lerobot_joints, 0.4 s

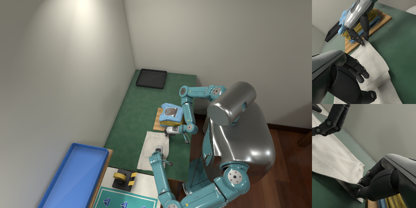R joints 57 39 -107 131 -19 -103 104, 391 -154 26, 37 -10 -93, 92 -11 38, 0, tips 15 38 126, 21 50 125, 4 48 126. L joints 74 31 -91 99 81 -45 -22, 429 13 39, 0 -1 -100, -7 100 -1, 30, tips 15 -25 124, 21 -69 125, 4 -69 125. Torso joints 282. Base. Camera 356 466 1195, 10 -61 -78, -99 -9 -5
{"right_j1.pos": 56.7, "right_j2.pos": 39.2, "right_j3.pos": -106.6, "right_j4.pos": 130.7, "right_j5.pos": -18.9, "right_j6.pos": -103.2, "right_j7.pos": 104.0, "right_grip.pos": 0, "right_thumb_x.pos": 14.8, "right_thumb_y.pos": 37.6, "right_thumb_z.pos": 125.9, "right_index_x.pos": 20.5, "right_index_y.pos": 50.2, "right_index_z.pos": 125.5, "right_middle_x.pos": 4.4, "right_middle_y.pos": 47.8, "right_middle_z.pos": 125.7, "left_j1.pos": 74.2, "left_j2.pos": 30.7, "left_j3.pos": -90.6, "left_j4.pos": 99.5, "left_j5.pos": 80.5, "left_j6.pos": -45.1, "left_j7.pos": -21.7, "left_grip.pos": 31, "left_thumb_x.pos": 15.1, "left_thumb_y.pos": -24.5, "left_thumb_z.pos": 124.2, "left_index_x.pos": 21.2, "left_index_y.pos": -69.1, "left_index_z.pos": 125.1, "left_middle_x.pos": 3.8, "left_middle_y.pos": -69.4, "left_middle_z.pos": 124.9, "t1.pos": 282.2, "forward.pos": 0.0, "left.pos": 0.0, "turn_left.pos": 0.0}

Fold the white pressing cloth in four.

{"right_j1.pos": 56.9, "right_j2.pos": 39.4, "right_j3.pos": -106.3, "right_j4.pos": 129.9, "right_j5.pos": -18.5, "right_j6.pos": -102.1, "right_j7.pos": 104.0, "right_grip.pos": 0, "right_thumb_x.pos": 17.0, "right_thumb_y.pos": 59.1, "right_thumb_z.pos": 118.1, "right_index_x.pos": 19.6, "right_index_y.pos": 37.3, "right_index_z.pos": 120.3, "right_middle_x.pos": 4.7, "right_middle_y.pos": 42.4, "right_middle_z.pos": 122.8, "left_j1.pos": 75.0, "left_j2.pos": 24.9, "left_j3.pos": -88.4, "left_j4.pos": 88.6, "left_j5.pos": 84.7, "left_j6.pos": -46.5, "left_j7.pos": -26.4, "left_grip.pos": 31, "left_thumb_x.pos": 15.0, "left_thumb_y.pos": -24.3, "left_thumb_z.pos": 124.6, "left_index_x.pos": 21.1, "left_index_y.pos": -68.9, "left_index_z.pos": 125.1, "left_middle_x.pos": 3.8, "left_middle_y.pos": -69.4, "left_middle_z.pos": 124.9, "t1.pos": 282.2, "forward.pos": 0.0, "left.pos": -0.1, "turn_left.pos": 0.0}
